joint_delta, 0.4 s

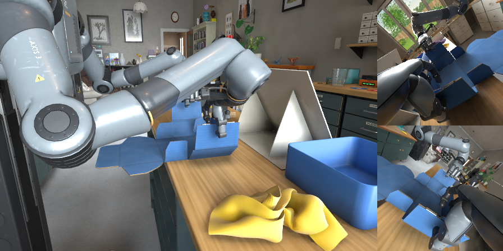R joints 12 35 -7 110 86 -87 -57, 487 -159 905, 1 27 -96, 4 96 27, 29, tips 18 14 109, 26 74 109, 6 44 73, -13 41 65. L joints 14 37 -10 110 87 -84 -56, 491 146 905, 1 -26 -96, -3 96 -27, 20, tips 18 -20 107, 26 -69 109, 6 -44 73, -13 -41 65. Torso joints 676. Base. Camera 250 -754 1096, 25 93 -27, 96 -27 -1

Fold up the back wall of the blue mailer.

R501504507506506495505497t500504499i500500500m500500501r500500501 L500504507505506495504497t500497500i500500500m500500502r500501502 B500500500
